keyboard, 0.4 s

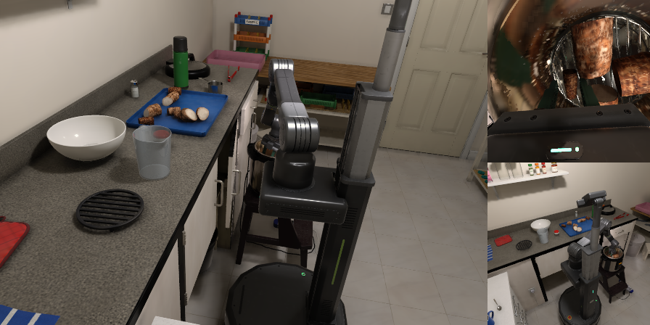R 188 971 1746, -20 98 10, 87 22 -44, 38. Base. Camera 1640, 3 50 86, 100 -6 0

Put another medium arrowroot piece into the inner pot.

> d4 r98 s1 k1 q3 l4 z40
